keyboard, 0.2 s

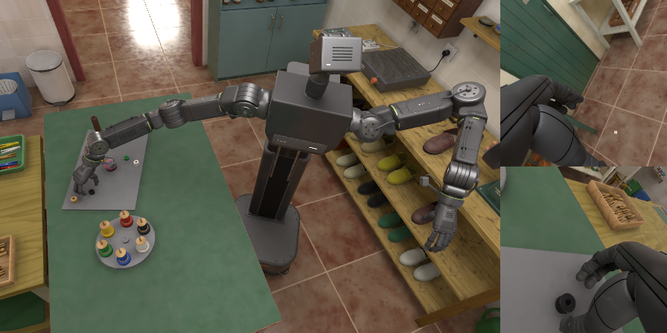R -490 1113 679, 0 100 0, -63 0 -78, 42, tips 12 12 105, 20 66 105, 5 66 105, -9 34 55, -18 33 50. L 640 823 420, 0 100 0, 18 0 98, 81, tips 13 10 103, 18 -89 104, 3 -90 105, -11 -90 102, -24 -88 86. Base. Camera 1156, 10 79 60, 99 -12 0

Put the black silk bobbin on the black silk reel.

R> d1 f8 w1 e1 x9 thumb 1 4 0 index 0 -5 0 middle 0 -5 0
